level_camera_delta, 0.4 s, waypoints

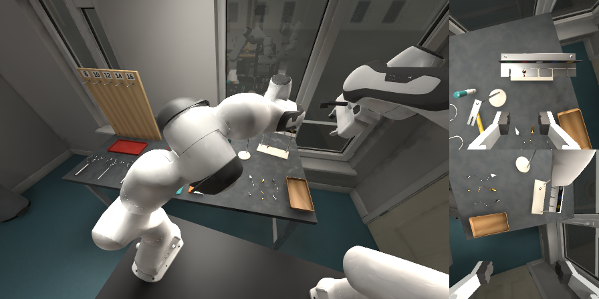R 436 329 515, -18 92 33, 31 -27 91, 80. L 264 431 704, 19 89 42, 91 0 -42, 36. Camera 721, 0 67 74, 100 0 0

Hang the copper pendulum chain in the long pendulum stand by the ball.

done
